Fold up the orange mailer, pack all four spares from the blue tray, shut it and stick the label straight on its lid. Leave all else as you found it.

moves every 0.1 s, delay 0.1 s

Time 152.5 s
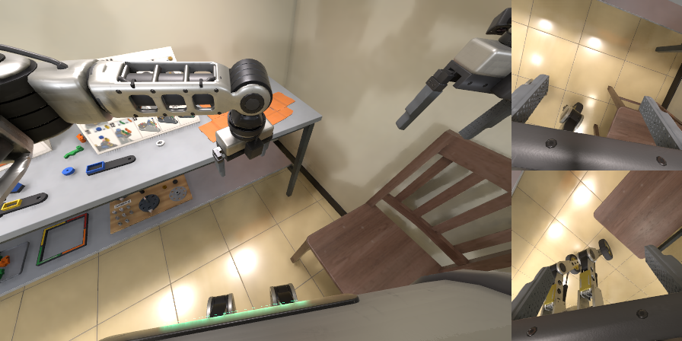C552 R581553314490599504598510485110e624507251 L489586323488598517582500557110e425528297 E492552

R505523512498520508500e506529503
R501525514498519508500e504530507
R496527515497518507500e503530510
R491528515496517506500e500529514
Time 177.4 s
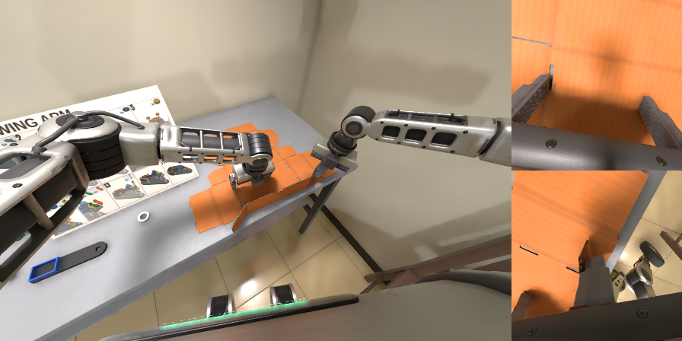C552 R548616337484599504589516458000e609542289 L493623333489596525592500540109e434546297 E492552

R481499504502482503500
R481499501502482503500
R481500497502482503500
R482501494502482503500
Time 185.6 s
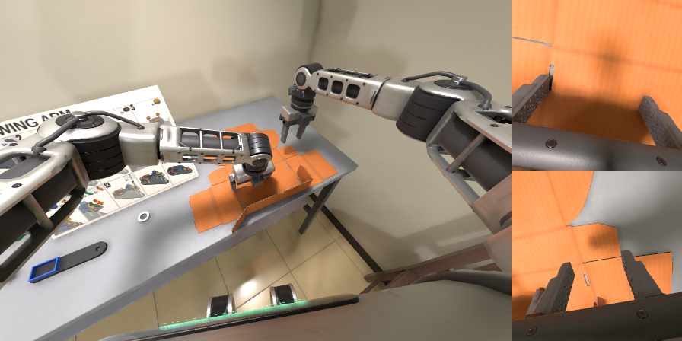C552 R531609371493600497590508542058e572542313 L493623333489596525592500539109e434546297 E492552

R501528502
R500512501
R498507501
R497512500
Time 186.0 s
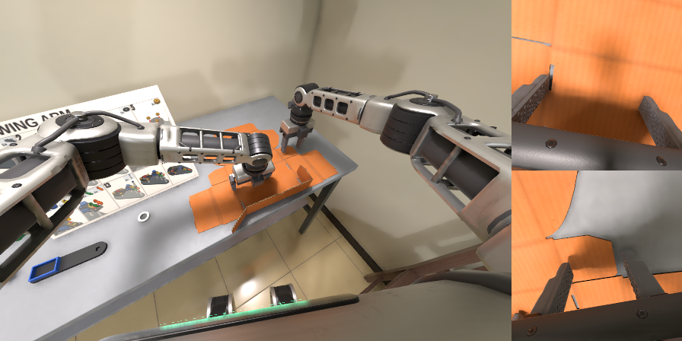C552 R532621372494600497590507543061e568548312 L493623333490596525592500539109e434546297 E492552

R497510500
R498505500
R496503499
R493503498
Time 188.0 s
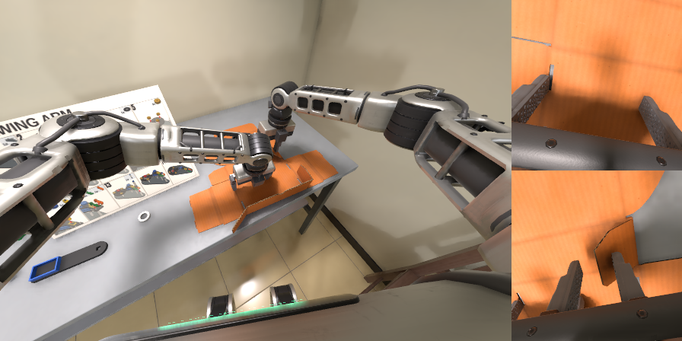C552 R510616361486599502590512543037e569546312 L493623333489596525592500539109e434546297 E492552

R495512499
hold
hold
R499501501499500500503
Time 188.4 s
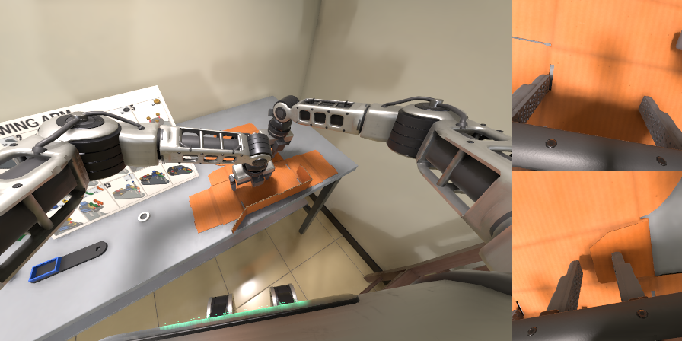C552 R507621360478597506589517542037e571549311 L493623333489596525592500539109e434546298 E492552

R499487501498499497500
R501470501496499493500
R503459503495499492500
R506461505495499493500
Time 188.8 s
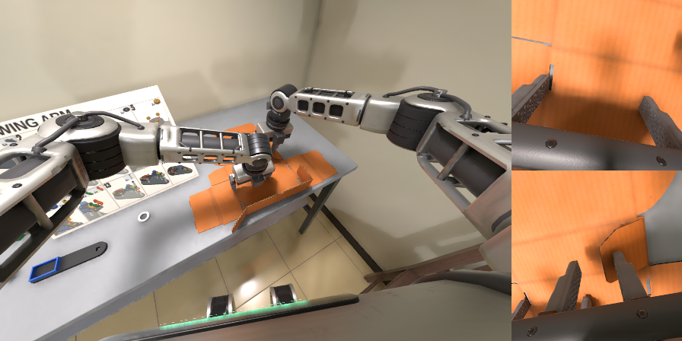C552 R508612360485599503590513542040e570546312 L493623333489596525592500539109e434546297 E492552

R505477504
R503493502
hold
hold
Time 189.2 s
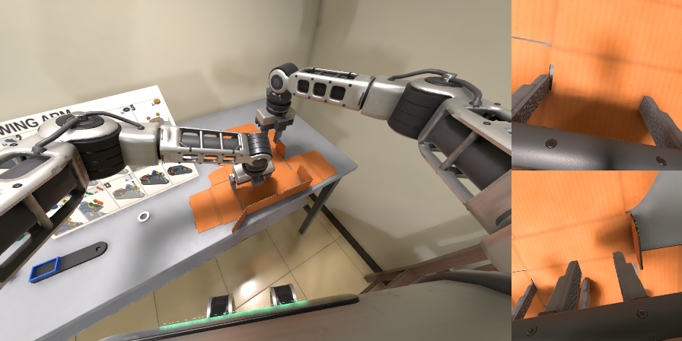C552 R510604361489599499590510543040e568540314 L493623333489596525592500539109e434546297 E492552

hold
hold
hold
L495498494
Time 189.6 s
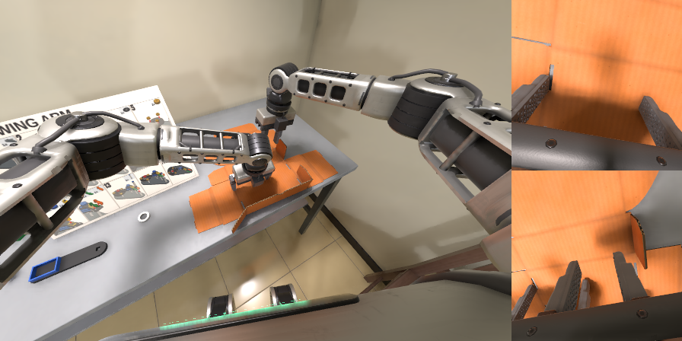C552 R510604361489599499590510543040e568540314 L493623333489596525592500539109e434546297 E492552

R501501499501500500527 L492478491498499499500
R509499486505500500500e525494494 L488461488498498498500
R519497472510501500540 L487457481498498498489e475475499
R524497465512501500527 L487462474497498499500e478477498
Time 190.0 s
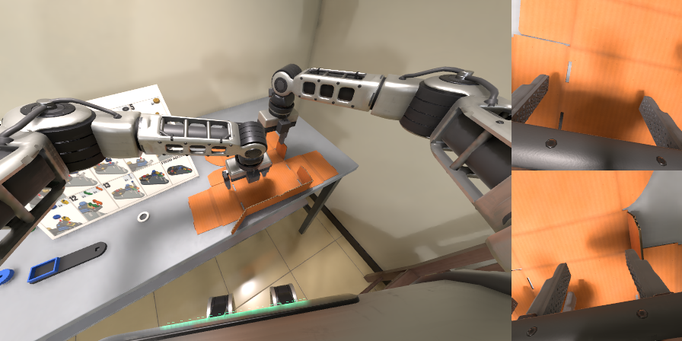C552 R512603357489599504590508543081e573539312 L489612328491597522591500541110e429542297 E492552

R522499466512500500523 L490468469497498498464e481481497
R517512473510500500500 L498481462496499497500
R512524482508500501500 L506494455496499496463
R506536493 L510502451497500496500
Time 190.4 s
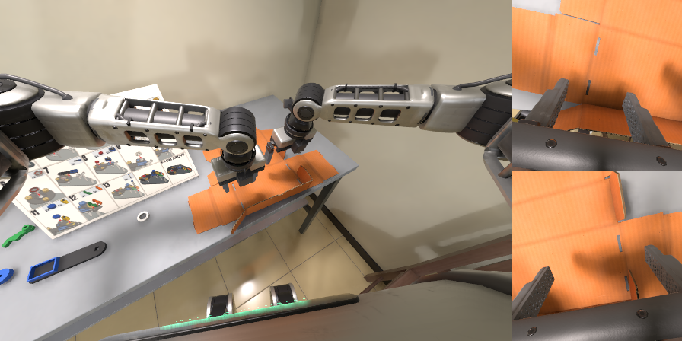C552 R521605344489597521590501543110e591537305 L487600314494598517590498543053e420534296 E492552

R500539502501500500500 L511504451497500496462
R497533505 L511504451497500496500
R497523504 L510504455497500496500
R499515502 L506502472e506503501
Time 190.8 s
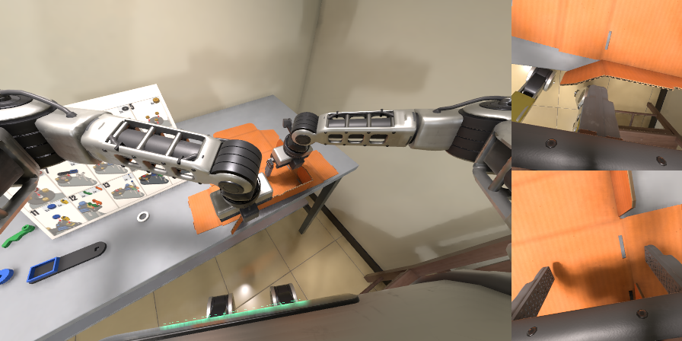C552 R521619345489597523590500543110e591544304 L492601293500599514590494543000e421538295 E492552

R500511501 L503501489
R500510500
R500511500
R500515500
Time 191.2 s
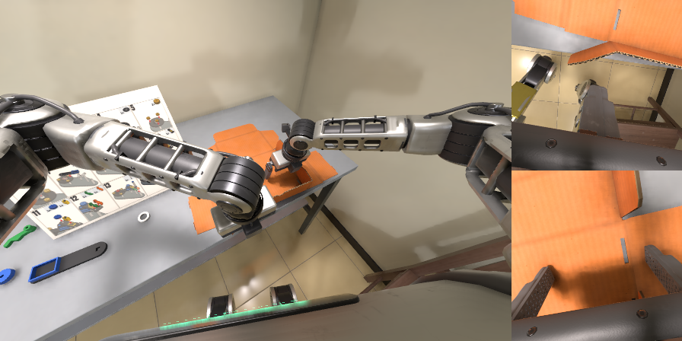C552 R521623345489596524590500543110e589547304 L493602288502599513590493543000e422540296 E492552

R500518500
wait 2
R500519500
hold
L499501504
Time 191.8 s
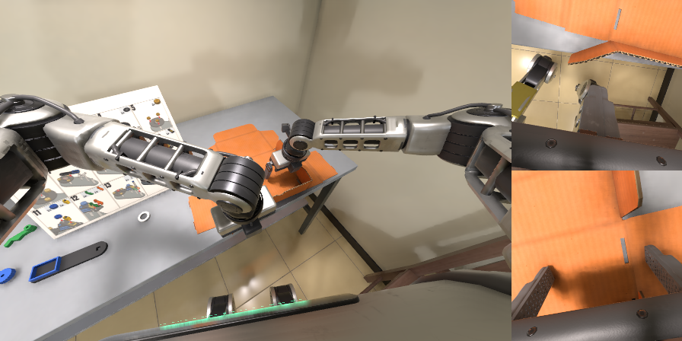C552 R521623346488596524590500543110e589547305 L493602288501599513590493543000e422540297 E492552

hold
L500501504
hold
hold
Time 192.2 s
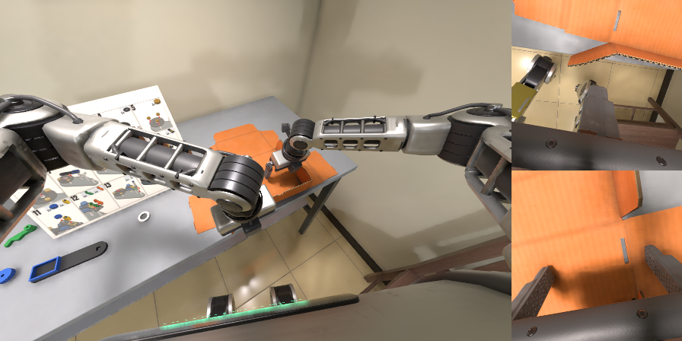C552 R521623346489596524590500543110e589547305 L493603289501599513590493543000e422540297 E492552

hold
L496520504
L492538507
L485537511
L480525516500501499500
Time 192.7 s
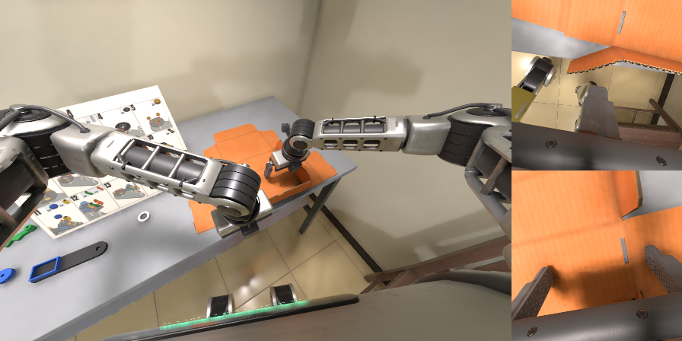C552 R521623346489596524590500543110e589547305 L491610290501599513590493543000e421544295 E492552

L476512522500501498500
L477503527501500497500
L483502534501499496500e477492491
L491502538502499495500e488493495
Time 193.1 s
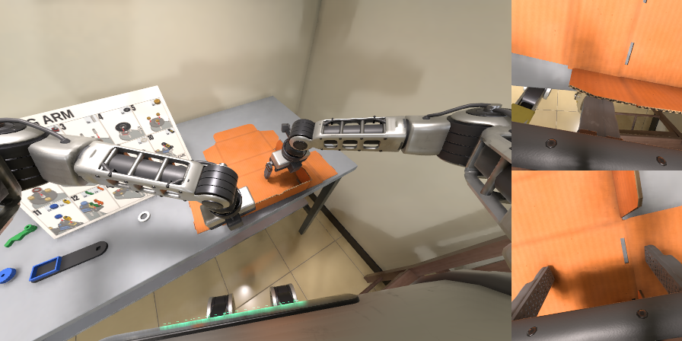C552 R520623346488596524590500543110e589547305 L483615298505599514590490541000e410545291 E492552

L507500537502499494500
L520498531503500494500
L530500520503500493500
L535501509504500493500
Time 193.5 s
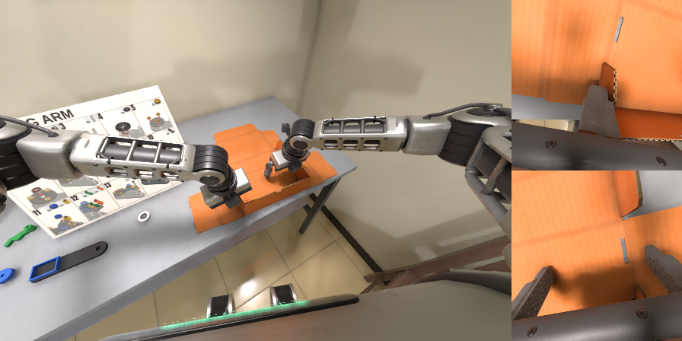C552 R521623346489596524590500543110e589547305 L485615311512598517589481542000e409544291 E492552

L534503497503500494500
L528504491502500494500
L516503493501500496500
hold
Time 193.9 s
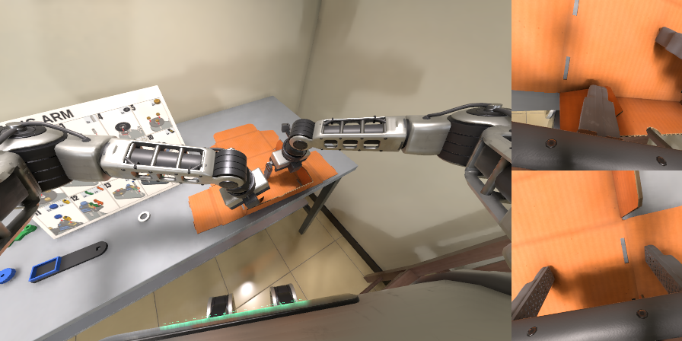C552 R521623346489596524590500543110e589547305 L498616311521595522587471541000e416548293 E492552

hold
L498499502
L492486506499500502500e495486502
L485471511498500504500e491474503
